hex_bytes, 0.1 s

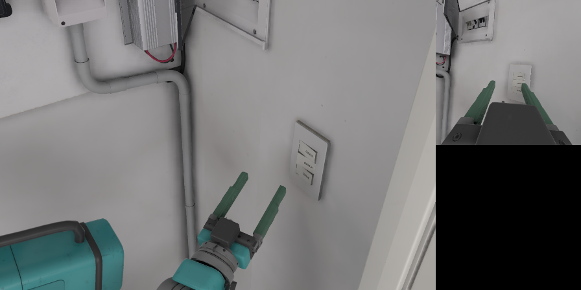R 70 505 565, 49 -24 84, 86 0 -51, 59. Camera 1652, 0 59 80, 100 0 0

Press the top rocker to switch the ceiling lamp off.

8037F77FF80080080000A
